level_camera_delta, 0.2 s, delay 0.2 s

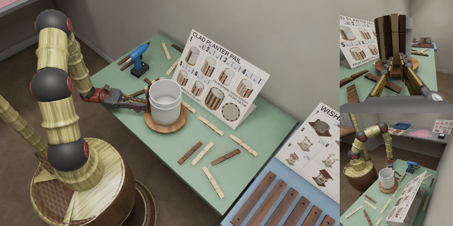R -126 931 669, 97 -1 -23, -23 0 -97, 18. Base. Camera 1001, 0 83 55, 100 0 0

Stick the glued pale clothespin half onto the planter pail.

R505500498500500500498
